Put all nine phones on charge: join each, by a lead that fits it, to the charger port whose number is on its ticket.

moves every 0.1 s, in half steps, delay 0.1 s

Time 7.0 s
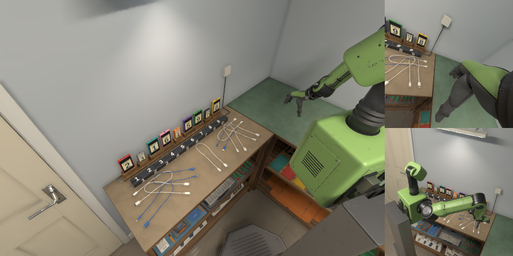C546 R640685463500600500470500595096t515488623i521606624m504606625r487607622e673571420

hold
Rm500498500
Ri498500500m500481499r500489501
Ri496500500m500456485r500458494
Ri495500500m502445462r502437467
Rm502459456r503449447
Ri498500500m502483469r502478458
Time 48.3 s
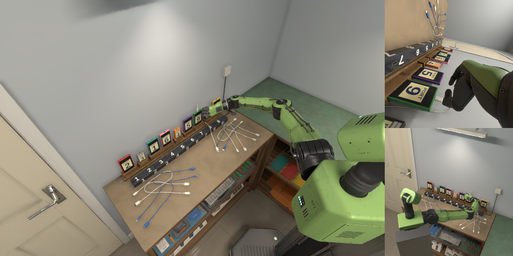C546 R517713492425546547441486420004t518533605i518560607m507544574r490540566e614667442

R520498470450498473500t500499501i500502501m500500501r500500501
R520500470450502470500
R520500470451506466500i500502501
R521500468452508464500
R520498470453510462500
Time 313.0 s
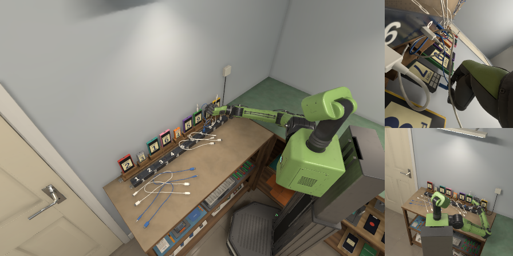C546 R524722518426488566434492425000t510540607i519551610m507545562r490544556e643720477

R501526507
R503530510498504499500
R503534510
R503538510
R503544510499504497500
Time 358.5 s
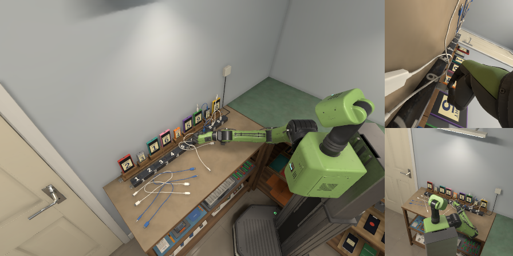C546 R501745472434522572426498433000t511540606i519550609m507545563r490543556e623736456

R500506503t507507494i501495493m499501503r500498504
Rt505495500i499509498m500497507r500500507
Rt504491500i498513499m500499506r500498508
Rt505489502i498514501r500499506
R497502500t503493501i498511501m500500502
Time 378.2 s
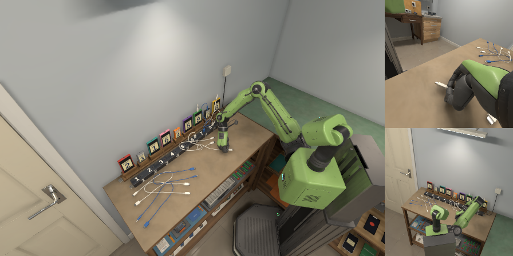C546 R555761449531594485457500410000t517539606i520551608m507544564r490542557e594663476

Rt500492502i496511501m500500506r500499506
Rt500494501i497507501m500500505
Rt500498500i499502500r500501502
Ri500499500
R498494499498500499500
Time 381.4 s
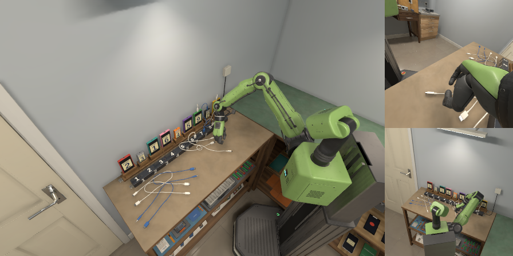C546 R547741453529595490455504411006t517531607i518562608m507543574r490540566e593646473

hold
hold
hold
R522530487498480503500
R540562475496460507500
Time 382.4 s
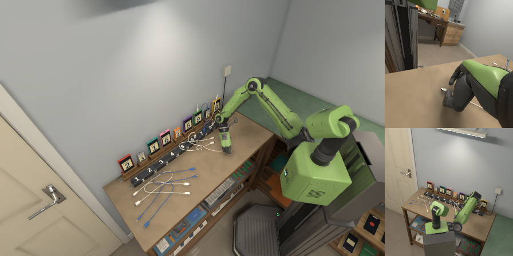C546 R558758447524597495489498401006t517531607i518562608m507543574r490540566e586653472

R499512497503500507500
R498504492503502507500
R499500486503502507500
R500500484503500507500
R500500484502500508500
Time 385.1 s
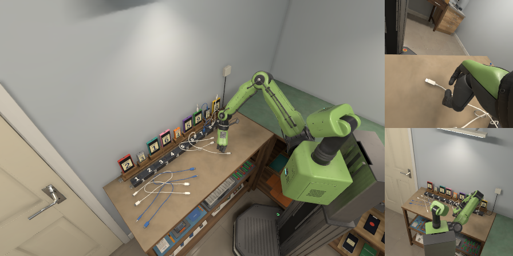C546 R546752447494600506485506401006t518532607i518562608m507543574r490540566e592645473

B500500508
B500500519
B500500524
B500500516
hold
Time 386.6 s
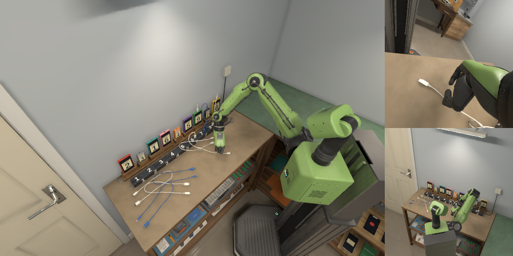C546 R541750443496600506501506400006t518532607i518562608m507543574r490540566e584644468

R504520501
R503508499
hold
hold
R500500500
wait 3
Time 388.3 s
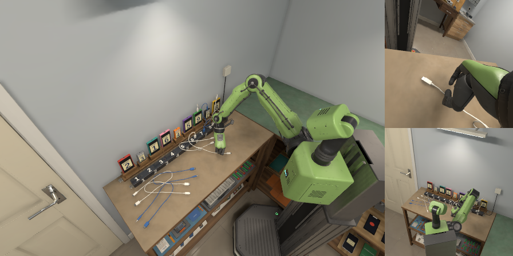C546 R542753444496600507501507400006t518532607i518562608m507543574r490540566e583646468

hold
hold
hold
hold
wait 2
R518514498493496497500
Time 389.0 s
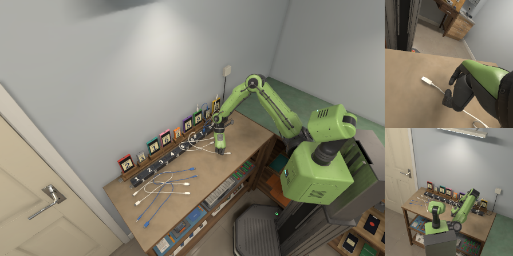C546 R542753444496600507501507400006t518532607i518562608m507543574r490540566e583646468

R537530497488494493500
R538534499489496491500
R527528501494500492500
R514520500498500497500
R509516499500500500500
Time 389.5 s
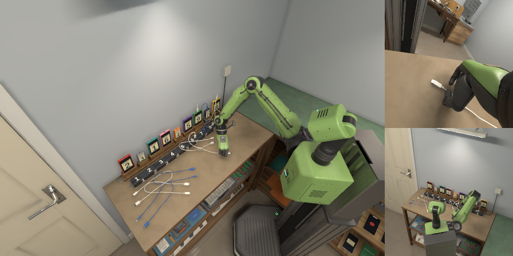C546 R549760443502600500504500400006t518532607i518562608m507543574r490540566e583652472

R504512499501500504500
R502508499
hold
hold
Rt499504500i500496500
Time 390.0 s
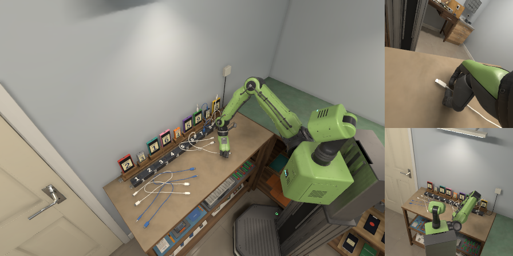C546 R550762443500600500504500400006t518532607i518562608m507543574r490540566e583653472

R500500500i500495500
Rt500504500i501495500
Ri500495500
Ri500495500
Rt500501500i501495500
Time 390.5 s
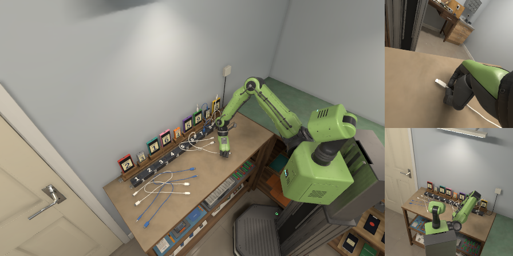C546 R550762443500600500504500400000t518537607i519555608m507543574r490540566e583653472

Rt500502500
Rt500504500
Rt500503498i500496498
Rt500504497i500495497m500500499r500500498
Rt501504497i501494497m500500498
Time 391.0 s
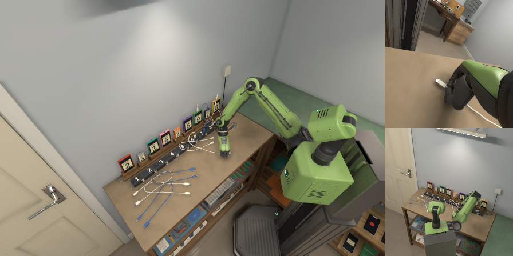C546 R550762443500600500504500400000t517538607i519552608m507543574r490540566e583653472

Rt501505497m500500497r500500497
Rt501506497i502493496
R500494500501500497500t501507496m500500498r500501498
R500488500498500494500
R497476499497500488500t501509495i499492494m500500498r500501499
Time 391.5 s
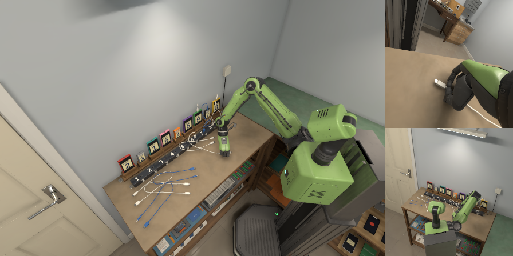C546 R550762443500600500504500400000t518538607i522551609m507544571r490541563e583653472

R497468499494500484500
R497462499496500483500
R500464500497500485500t502510494i502490494r500500499
R502478499
Rt502512493i502490493m500500499r500500498
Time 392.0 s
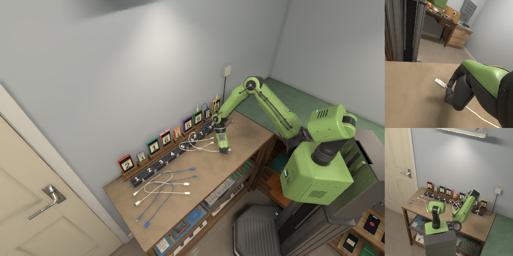C546 R550754443512599497504497400000t517538607i519551608m507543569r490541562e581650469

hold
Rt502513492i503488492
hold
Rt502514491i502487491m500501499
hold
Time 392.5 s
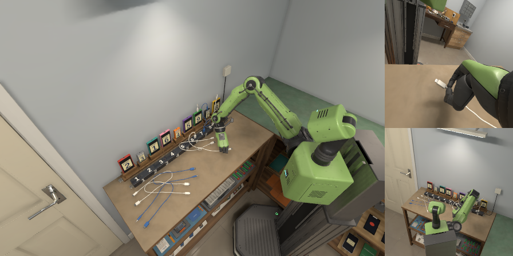C546 R550753443514599497504496400000t517538607i519551608m507543568r490541560e581649469

Rt502516490i503487490m500500499r500500499
R498494501500500500500
R492476510495506503500t503517489i503485489m500500499r500501499
R483452521488514511500
R475426534481522518500
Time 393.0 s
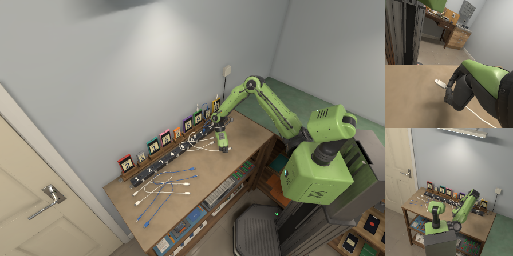C546 R549751444513599495503495400000t517538607i519551608m507544566r490542559e583649470

R468406543476526521500t503519488i504484488m500500499r500500499
R469396547475526524500
R471398546476524526500t503520487i504483487m500500498
R478418536480520523500
R486444526485514517500t504521485i505482485r500501499
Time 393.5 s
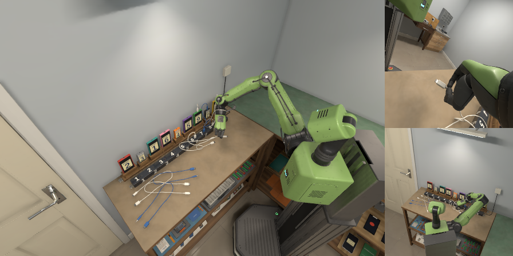C546 R541728453491597475485474405000t517538607i519551608m507544565r490542558e605650481

R494472513
R498490504t504522484i505481484
R499498498500500500500
R499500498
Ri505480484m500501499r500500499
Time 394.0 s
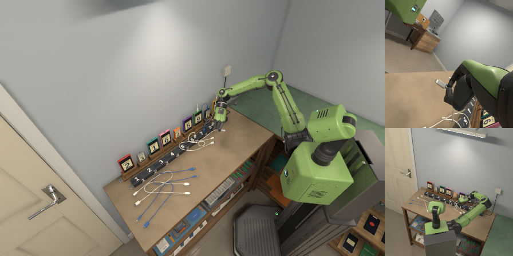C546 R539721456482594470481467408000t517538607i519551608m507544564r490543557e612653483

hold
hold
B500500501
B500500509
B500500524
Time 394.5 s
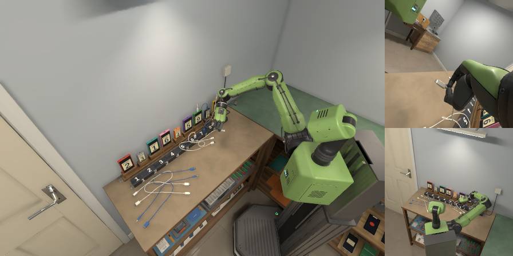C546 R538721456482594470482467407000t517538607i519551608m507545563r490543556e611653483

B500500541
R498500497 B500500555
B500500566
B500500572
B500500574
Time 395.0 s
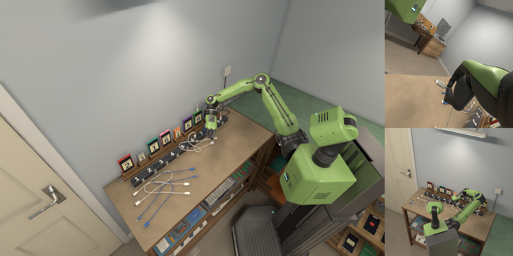C546 R524721438488594467498467406000t517538607i519551608m507545563r490543556e594653478

B500500571
B500500563
R499500498501500502500 B500500552
R500498500 B500500537
B500500520
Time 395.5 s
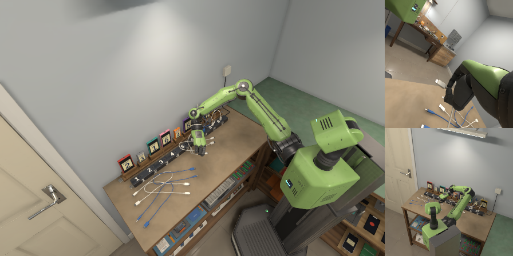C546 R509721410495594465519467408000t517538607i519551608m507545563r490543556e568653465

hold
R501500504
hold
hold
R502500498
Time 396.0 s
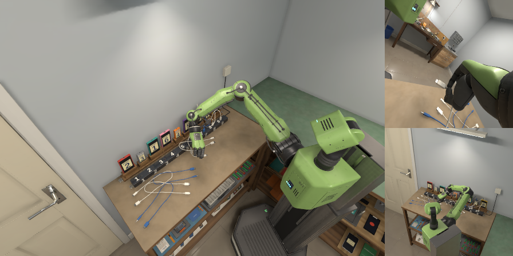C546 R508721408495594465521467408000t517538607i519551608m507545563r490543556e564653462

hold
hold
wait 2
R500504500
R500516500e500518500
R500534500e500534500
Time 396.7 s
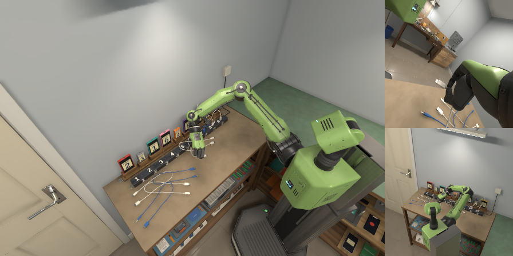C546 R508722408495594465521467408000t517538607i519551608m507545563r490543556e564654462

R500548500e500546500
R500554500e498548500
R502552498e498548500
R500546498e500546500
R500544500e500546500
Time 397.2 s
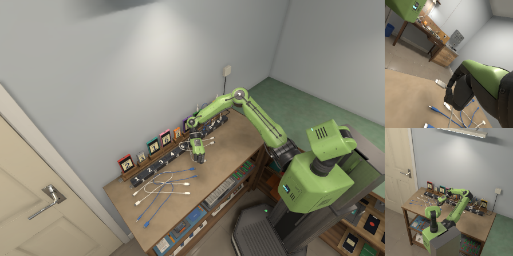C546 R509734408495594465521467408000t517538607i519551608m507545563r490543556e564664462

R500544500e500544500
R500540500e500542500
R500530500e502538500
Re502522500
hold
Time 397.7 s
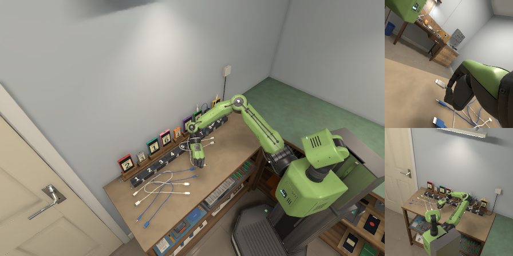C546 R508744408495594465521467408000t517538607i519551608m507545563r490543556e564676462

hold
hold
hold
R480486512495508509500
R457470523489518518500
R433452538483530529500t504523484
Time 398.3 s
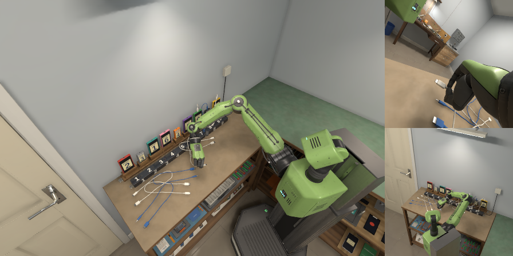C546 R507743408493593464520466408000t517538607i519550608m507545563r490543556e565676463

R417442547480538538500
R406440546483542543500i505480483
R405444538487546545500
R406448532495548543500
R412452529501548542500
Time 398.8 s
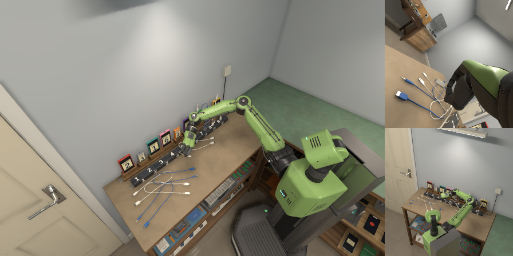C546 R482727420448576463500456410000t517539608i519550608m507545563r490543556e574686472

R420458528509548539500
R430462528512546536500
R440466528518544533500
R450468531521544531500
R461468531523544529500
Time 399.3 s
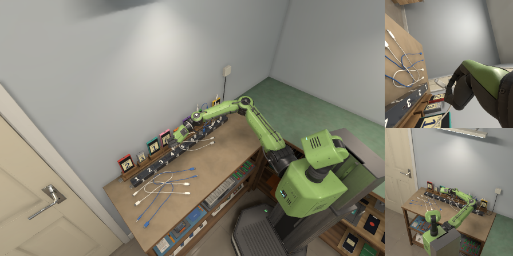C546 R463716429417556497477462410000t517539608i519550608m507545563r490543556e576687472

R470466536527544526500
R480472538530544523500
R487476541534544521500t504521485i505481485
R491480544538544518500t504522484i505481484
R496478549541546515500t503520486i504482486
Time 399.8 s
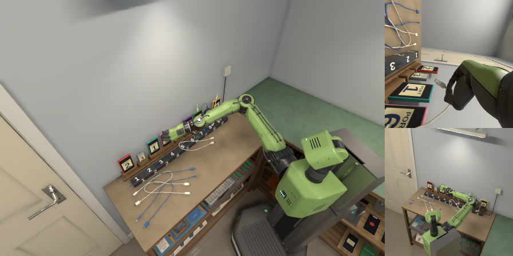C546 R456708441415533542450477417000t517539608i519550608m507545563r490543556e574679469

R499482553543546513500t504522484i505481484
R499492555542546509500t504523483i505480483
R492510550533536505500
R486524539522526500500
R488520522510514498500t504521485i505481485
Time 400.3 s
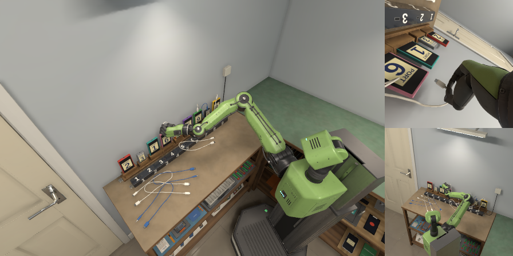C546 R456705455435506576424497435000t517539608i519551608m507545563r490543556e566670460

R495510507t503518487i504484487m500500499
Rt502514491i503487491r500501499
Rt502512492i503489492
hold
Rr500499500
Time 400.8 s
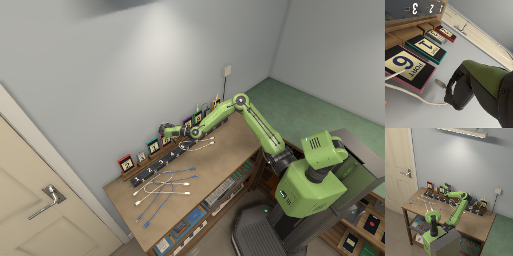C546 R455707457438505578422499438000t517538608i519550608m507545562r490544555e565670459

R500500500
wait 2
R500502502500502500500
R501506506
R501508506500502498500
R501510504
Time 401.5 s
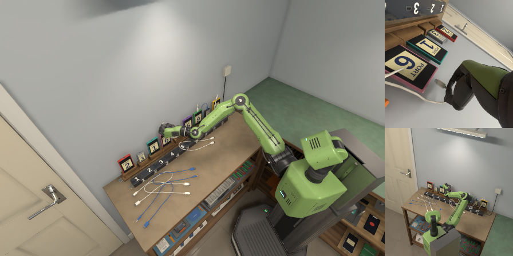C546 R455708458439505579421499439000t517538608i519550608m507545562r490543555e564670459

R500510502500502498500
R500510498
R501508494
R505508491500500498500
R505512493t503515491i503487491m500500501r500500501
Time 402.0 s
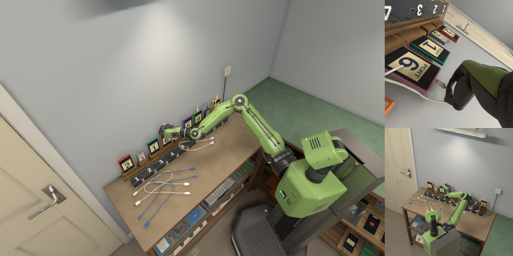C546 R455710458440505580420499440000t517538607i519550608m507545562r490543555e563670458

R501514496t503517489i503486489
Rt504519488i504484487
R498514498t504520486i504482485
R500514498t505522484i505480483
Rt505523483i505480482
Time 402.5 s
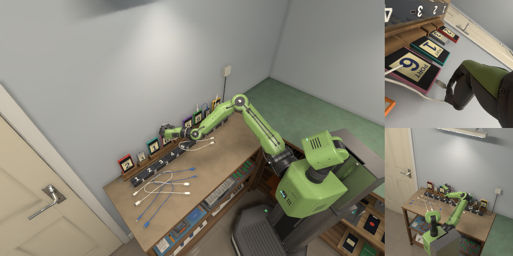C546 R456710458440505580420499440000t516539608i519551609m507545563r490543556e563670458

hold
hold
R498504498
R496496501500500500500
R498490502500500500500
R500488500
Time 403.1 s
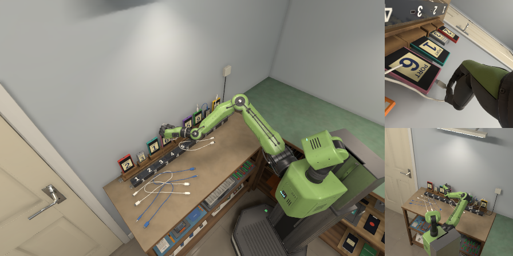C546 R455710458440505579420499439000t516539608i519551609m507545563r490543556e563670458

R502490498500500500500
R502494498500500500500t504519486i504483486m500500499r500500499
R500496500t503515490i503486490r500501499
Rt503512492i503489492
R500498500
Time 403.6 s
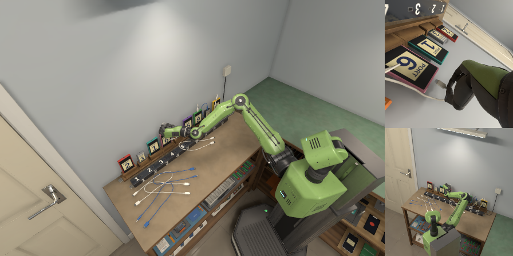C546 R455709458439505579421499439000t516539608i519551609m507545562r490544555e564670459

hold
hold
R496500499508504501500
R493502497512508502500
R493504497510506500500
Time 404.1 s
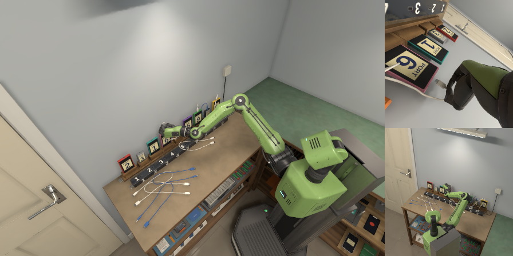C546 R455708458440503580420500440000t516539608i519550608m507545562r490544555e564670458

R496506499
R498506502500502500500
R500508500500502500500
R502508498
R505506495
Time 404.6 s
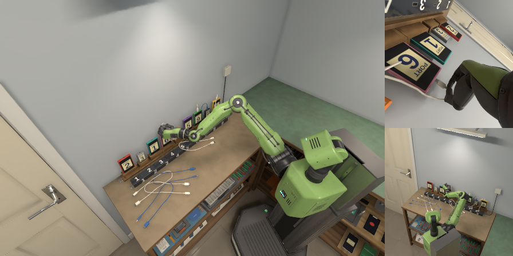C546 R454710458442499582418502442000t516539607i519550608m507545562r490544555e560668455

R508506497
R508506497t503515491i503487491m499500501r500499501
R504508497500500498500t503517489i503485489
R502512498t504519487i504484487
R500512498t504520486i504482485
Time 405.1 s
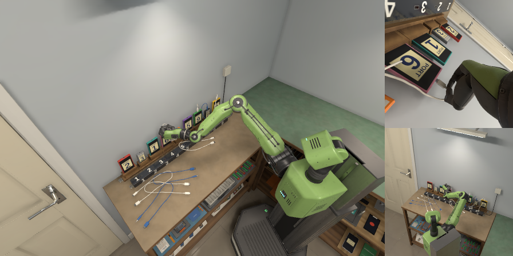C546 R455710458443499582418502443000t516539608i519551609m506545563r490543556e560669455

Rt505522484i505480483
Rt505523483
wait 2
R499512496
R501516494
R501520494499500496500
